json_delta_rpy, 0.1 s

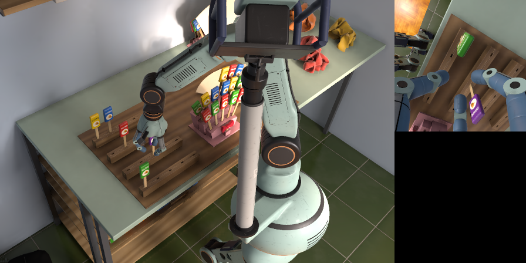R 283 263 208, 1 5 -100, 100 0 1, 34, tips 0 -25 146, 22 13 147, -22 13 147. Base. Camera -436 800 1242, 48 -50 -73, -67 -74 6

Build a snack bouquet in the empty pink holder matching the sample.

{"arm": {"position": {"x": -2.9, "y": 11.9, "z": -11.7}, "rotation": {"roll": -0.2, "pitch": -0.1, "yaw": 0.1}}}
